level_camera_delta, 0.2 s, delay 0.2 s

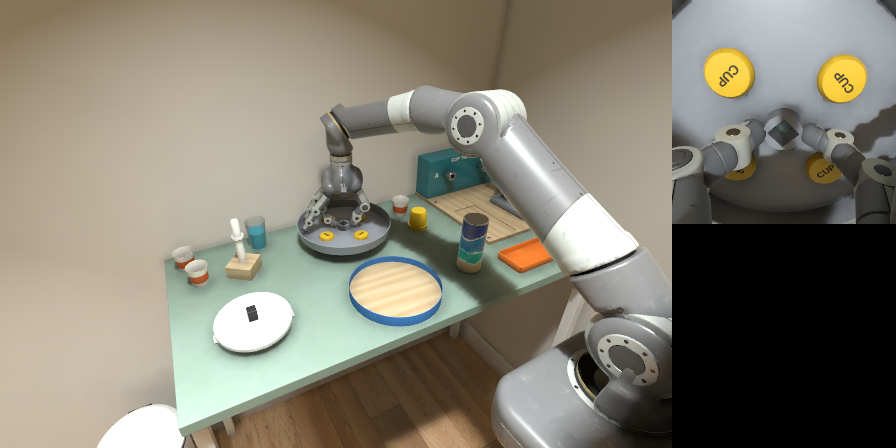R -5 547 918, 0 100 0, -100 0 1, 31, tips 0 -29 175, 30 107 171, 0 25 178, -30 107 170. Base. Camera 614, -3 52 85, 100 5 0

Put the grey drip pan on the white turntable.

R489457429500507500485t500517494i500494504m500476491r500491505 B500500500
